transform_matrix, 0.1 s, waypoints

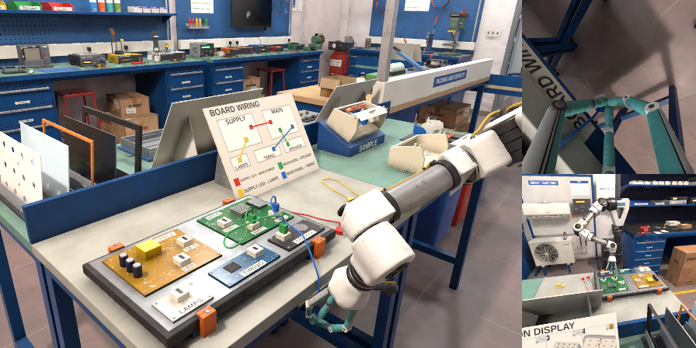R 473 -271 760, 44 -23 -87, -10 95 -30, 0, tips 0 -8 200, 4 1 200, -6 3 201. Base. Camera 206 396 1377, 50 -78 -37, -84 -55 2
matrix: -0.891 -0.100 0.444 0.473 -0.221 0.948 -0.230 -0.271 -0.398 -0.303 -0.866 0.760; gripper: 0.000; thumb: 0.000 -0.008 0.200; index: 0.004 0.001 0.200; middle: -0.006 0.003 0.201
base: 0.000 0.000 0.000

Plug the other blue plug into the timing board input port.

matrix: -0.891 -0.100 0.444 0.472 -0.221 0.948 -0.230 -0.271 -0.398 -0.303 -0.866 0.761; gripper: 0.021; thumb: 0.000 -0.018 0.200; index: 0.016 0.009 0.200; middle: -0.016 0.009 0.200
base: 0.000 -0.001 0.000
